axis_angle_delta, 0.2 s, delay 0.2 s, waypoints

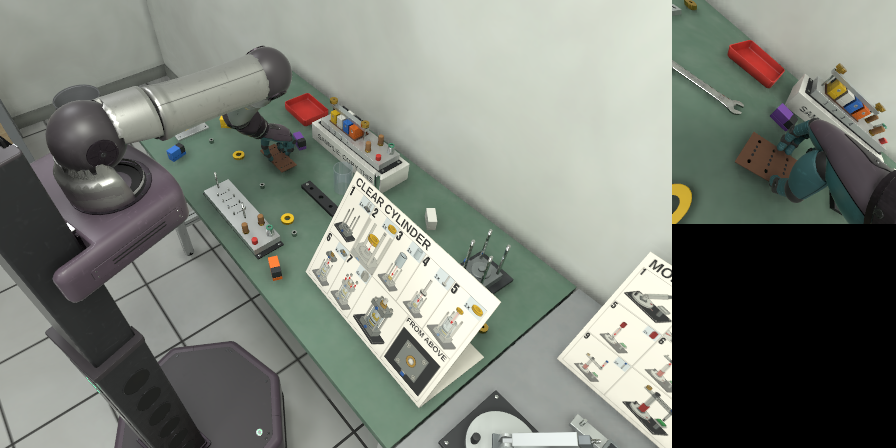R 614 149 28, 1 0 -100, 96 -27 1, 38, tips 14 20 124, 24 72 125, 6 74 125, -10 41 61, -21 40 55. Base. Camera -189 -688 1009, 52 40 -75, 61 -79 0

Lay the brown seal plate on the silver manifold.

position: -1.9 -0.3 6.8; rotation: 0.21 -0.76 0.62 0.1; gripper: 2.3; thumb: 0.1 0.9 -0.2; index: -0.1 -0.4 -0.1; middle: 0.0 -0.6 -0.1; ring: 0.0 0.1 -0.4; little: 0.0 0.0 -0.2
